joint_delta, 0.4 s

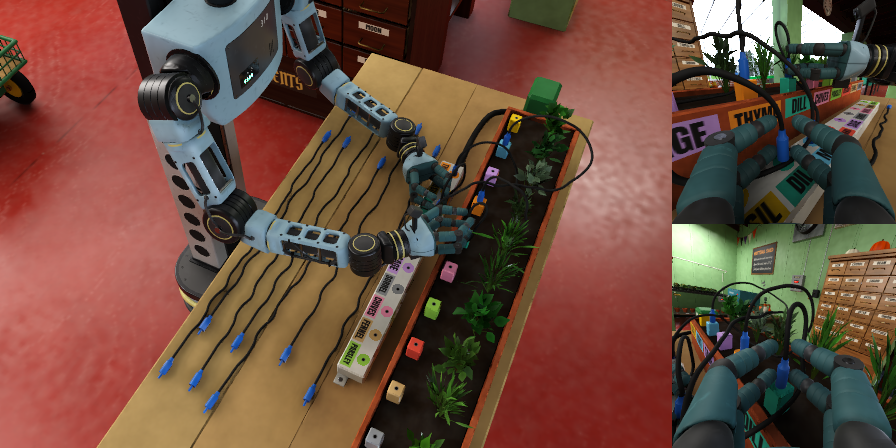R joints 22 12 -9 78 97 -40 1, 658 -108 159, 70 71 2, 70 -69 18, 12, tips 18 -13 130, 19 15 130, -19 13 129, -19 -16 131. L joints 7 6 -20 83 105 -26 -8, 571 3 68, 71 -71 2, -71 -71 -1, 14, tips 19 15 131, 19 -15 131, -19 -15 130, -19 15 130. Torso joints 666. Base. Camera 753 -911 1202, -26 53 -81, 90 43 0

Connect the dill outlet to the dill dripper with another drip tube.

R500499501499501500497511t500493500i500505501m500514502r500496500 L500497502499502498495508t500504500i500496500m500492501r500505501 B500500500
